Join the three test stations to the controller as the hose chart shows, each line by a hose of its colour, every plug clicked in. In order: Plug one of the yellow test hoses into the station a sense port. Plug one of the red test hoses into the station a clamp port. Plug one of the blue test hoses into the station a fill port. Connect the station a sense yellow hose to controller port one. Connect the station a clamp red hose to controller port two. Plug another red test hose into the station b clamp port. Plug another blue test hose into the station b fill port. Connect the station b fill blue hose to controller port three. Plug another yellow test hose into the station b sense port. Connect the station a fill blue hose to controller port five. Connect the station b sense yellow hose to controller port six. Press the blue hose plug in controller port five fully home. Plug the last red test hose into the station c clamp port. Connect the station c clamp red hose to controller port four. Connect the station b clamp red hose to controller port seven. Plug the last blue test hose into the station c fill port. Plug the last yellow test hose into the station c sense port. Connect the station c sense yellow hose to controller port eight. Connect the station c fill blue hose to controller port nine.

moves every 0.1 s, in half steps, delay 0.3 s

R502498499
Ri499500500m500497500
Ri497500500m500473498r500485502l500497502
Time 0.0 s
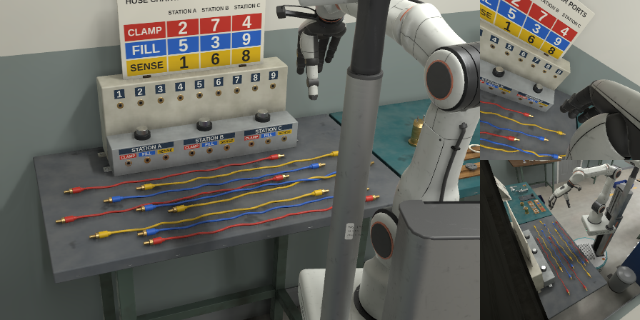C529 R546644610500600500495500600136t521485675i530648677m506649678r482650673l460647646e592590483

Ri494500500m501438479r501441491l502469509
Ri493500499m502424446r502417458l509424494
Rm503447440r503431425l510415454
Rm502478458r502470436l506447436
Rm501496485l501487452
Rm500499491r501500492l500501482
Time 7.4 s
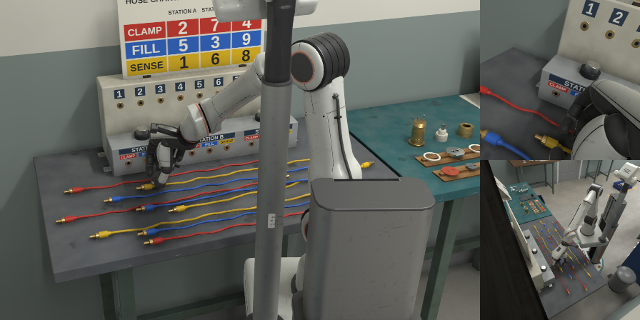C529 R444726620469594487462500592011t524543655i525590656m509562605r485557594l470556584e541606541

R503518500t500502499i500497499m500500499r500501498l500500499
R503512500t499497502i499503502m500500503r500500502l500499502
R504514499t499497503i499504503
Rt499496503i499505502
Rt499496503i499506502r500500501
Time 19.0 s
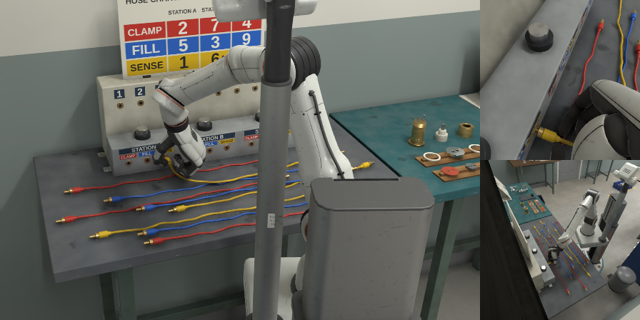C529 R454725638447583517583546531003t525549655i525586657m509562605r486557594l470556585e529611550

Rt500503500i500494500
Rt500504500i500499499
Rt501501499i501497498
Rt501507496i502491495m500500498r500500498l500500498
Rt502513493i503485492m500499495r500500496l500500496
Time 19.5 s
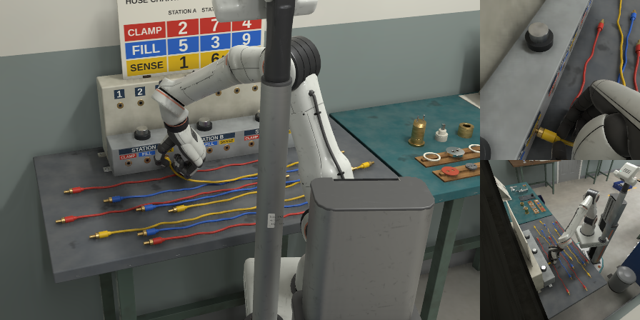C529 R454725638447583517583546531000t524553655i526579658m509561605r486557594l470556585e529611550

Rt502517491i503481489r500500496l501500496
Rm500500495r500500496l501501496
R497496505t503518491i503481489m500500495r500500496l501501496
R492496515r500500496
R487494522m500500496r500501496l500501497
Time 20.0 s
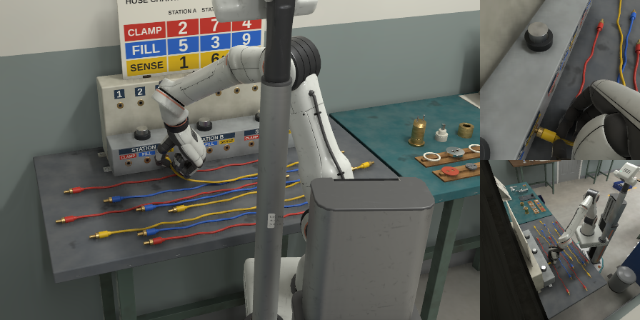C529 R454725638447583517583546531000t525555654i528577657m509561601r486557590l470556581e529611550

R487494525m500500496r499501496l500501497
R489494523t504518491m500500496r499501496l500501497
Rm500501496r499501497l500501497
hold
Rm500502498r500502498l500501498
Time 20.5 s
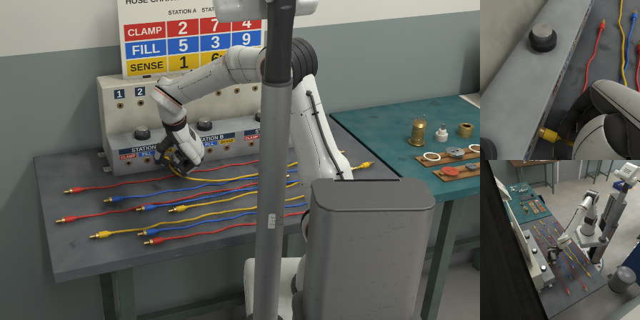C529 R453725640448583517583546530000t523555654i526577657m509561594r486558583l470558575e527612552

hold
R497496508
R505496496m500501499r499502499
R506498492
hold
R502498499
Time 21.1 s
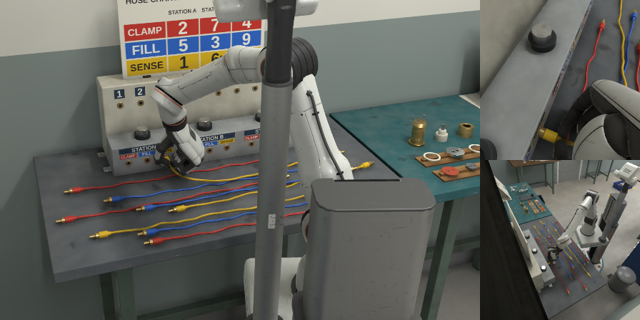C529 R453725640447583518583547530000t523555654i526577657m509563590r486560580l469559572e528612551

R500498506t504517491i504482489
R498498507t503515492i503484490
Rt504517491i504482489
R500496503t504518491i503481489
R501496502
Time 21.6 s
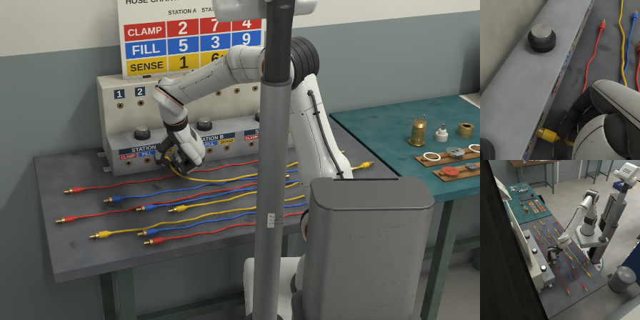C529 R453725640447583517583547531000t523555654i526576657m509564589r485561580l469559572e528612551

Rt504514493i503485491m500499502r500500501l501499502
Rt502504497i500497496m500499508r501496504
Rt501493500i499508499m500498513r501495509l501498506
Rt502491501i499511500m500499508r500498508l501497510
Rt501491502i498510501r500500506
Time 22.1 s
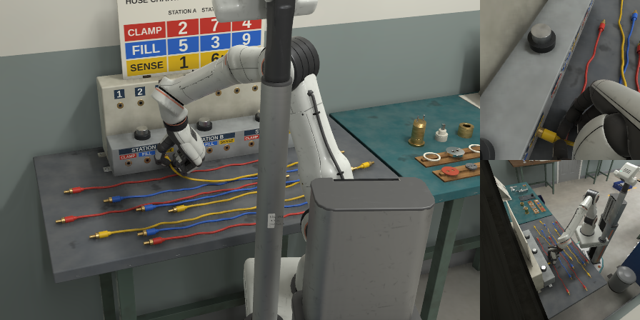C529 R453725640447583517583547531000t523555654i526576657m509564589r485561580l469559572e528612551

Rt500495501i499505501m500500503r500500503l500499505
Rt500499500i500501500r500500503l500500502
Ri500499500m500500503r500500503
Rm500500503
Rr500500502
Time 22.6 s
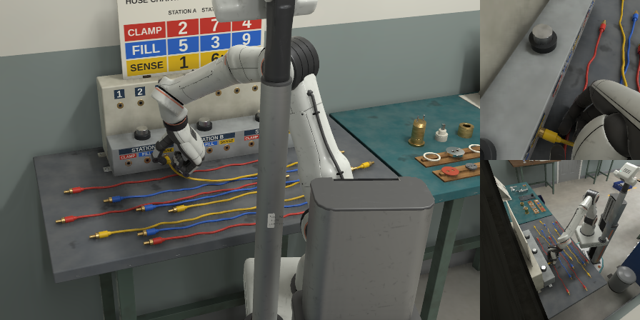C529 R453725640447583517583547531009t524545655i525589657m509562601r486557590l470555583e528612551

hold
hold
R511490491
R517478483
R519464476502494499500
R512454471502488496500t500499500i500501500
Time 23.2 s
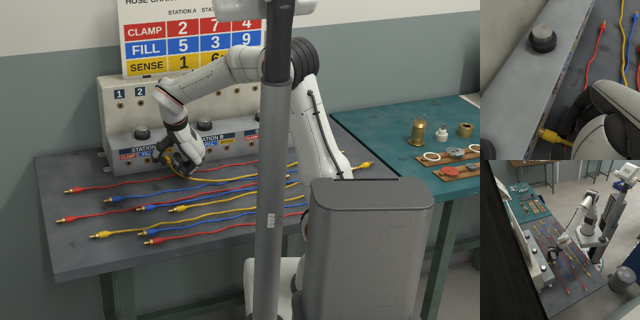C529 R453725640447583517583547531008t525545655i525588657m509561605r486557594l469555584e528612551

R494450468503478495500
R477448467503468492500t500498500i500501499
R468448467505464490500
R467450468505464490500i500501500
R465452469506466492500t500499500
